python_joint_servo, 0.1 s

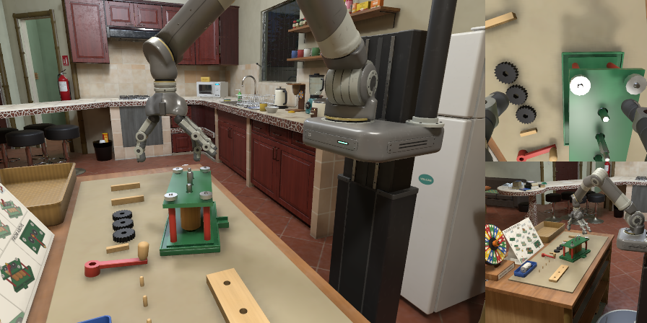R joints -18 39 -54 108 23 63 133, 535 -206 199, 0 0 -100, -91 42 0, 135, tips 0 -80 176, 30 125 157, 0 78 179, -30 124 157. Torso joints 853. Base. Camera 754 646 412, -46 -85 -26, -88 47 0
arm.servo_j([-0.322, 0.689, -0.947, 1.881, 0.394, 1.103, 2.319])
arm.gripper.move(0.135)
arm.move_thumb(0.000, -0.080, 0.176)
arm.move_index(0.030, 0.125, 0.157)
arm.move_middle(0.000, 0.078, 0.179)
arm.move_ring(-0.030, 0.124, 0.157)
torso.move(0.853)
base.move(0.000, 0.000, 0.000)

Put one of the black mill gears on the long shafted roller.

arm.servo_j([-0.243, 0.690, -0.827, 1.787, 0.316, 1.107, 2.039])
arm.gripper.move(0.119)
arm.move_thumb(0.000, -0.073, 0.176)
arm.move_middle(0.000, 0.067, 0.178)
